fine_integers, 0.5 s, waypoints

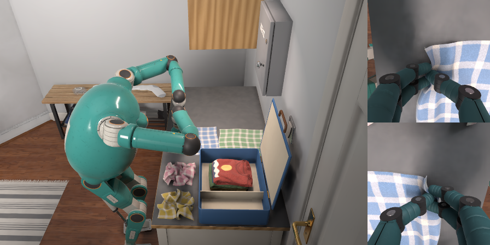R 352 -17 25, 0 1 -100, -100 6 0, 0, tips 0 -1 144, 12 8 147, -12 1 143. L 364 137 24, 0 1 -100, 100 -8 0, 0, tips 0 5 145, 12 -5 147, -12 -5 147. Base. Camera 321 -1368 1187, 3 80 -59, 100 -7 -4
35244,-1653,2480,-21432,22865,181,0,0,-62,14415,1151,751,14681,-1152,139,14285,36390,13680,2438,-22959,-21281,-85,0,0,499,14493,1151,-459,14670,-1152,-473,14674,0,0,0

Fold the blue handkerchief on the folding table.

33524,-522,2680,-20602,23598,168,0,0,2856,12172,1152,-1993,13136,-1151,-1524,13301,35467,14751,2638,-23653,-20524,-100,8,0,-1528,13281,1151,1265,13811,-1151,1221,13785,-2,4,0
